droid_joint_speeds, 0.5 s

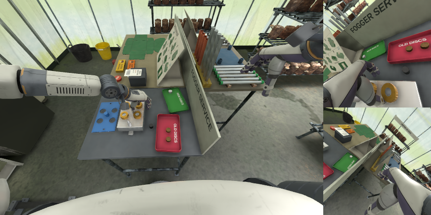R joints 98 89 -63 133 -92 89 -137, 399 -343 311, 0 0 -100, 100 0 0, 96, tips 15 -12 123, 21 106 124, 4 106 125, -13 107 122, -28 104 102. L joints 103 36 -123 107 89 -26 6, 511 60 60, 0 0 -100, -43 90 0, 60, tips 9 -2 124, 24 -77 125, 6 -77 125, -10 -40 66, -21 -39 60. Torso joints 632. Base. Head -6 52. Camera 126 -5 556, 61 -6 -79, -10 -99 0

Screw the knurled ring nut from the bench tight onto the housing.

[0.00, -0.03, 0.00, 0.00, -0.01, 0.02, 0.03, 0.00, 0.000, 0.000, 0.000, 0.000, 0.000, 0.000, 0.000, 0.000, 0.000, 0.000, 0.000, 0.000, 0.000, 0.000, 0.000, 0.01, 0.12, -0.02, 0.29, -0.42, -0.03, 0.41, 0.58, 0.012, -0.016, -0.002, 0.000, 0.000, 0.000, 0.000, 0.000, 0.000, 0.000, 0.000, 0.000, 0.000, 0.000, 0.000, 0.001, 0.000, 0.000, -0.002, 0.00, 0.00]
